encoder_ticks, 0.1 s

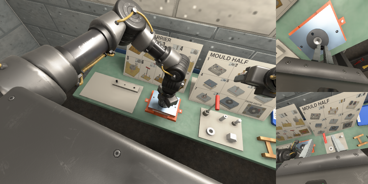R joints 121 29 -116 136 -70 -22 11, 510 -200 364, 57 3 -82, 6 -100 0, 60. L joints 87 -1 -126 88 -54 -2 -42, 470 37 75, 0 0 -100, -66 -75 0, 12. Torso joints 910. Base. Head 25 58. Camera 113 28 731, 48 22 -85, 42 -91 0
3428,2375,733,3593,1246,1797,2174,60,3037,2032,619,3049,1429,2029,1573,12,910,0,0,2048,2330,2711

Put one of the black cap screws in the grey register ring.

3428,2374,733,3592,1246,1798,2174,60,3033,2035,625,3047,1422,2025,1257,0,909,0,0,2048,2328,2711
